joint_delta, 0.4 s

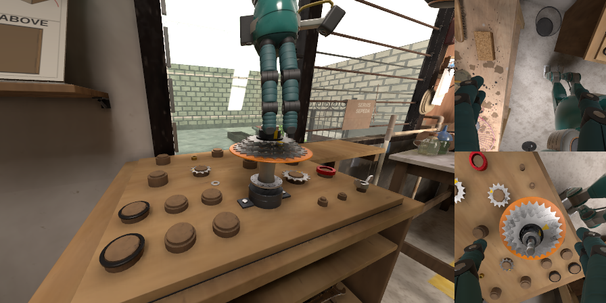R joints 106 86 -62 133 107 -96 -69, 367 -235 166, 0 -6 -100, -80 60 -4, 126, tips 0 -73 146, 12 74 146, -12 74 146. L joints 59 137 -7 111 -39 102 -63, 301 367 361, 0 0 -100, 0 -100 0, 126, tips 0 75 145, 12 -74 147, -12 -74 147. Torso joints 404. Base. Head -30 16. Camera 180 -47 179, 83 -48 -27, -50 -87 0

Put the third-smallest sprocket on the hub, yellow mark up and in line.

R505522511478515484458479t500511500i500487500m500487500 B500500500
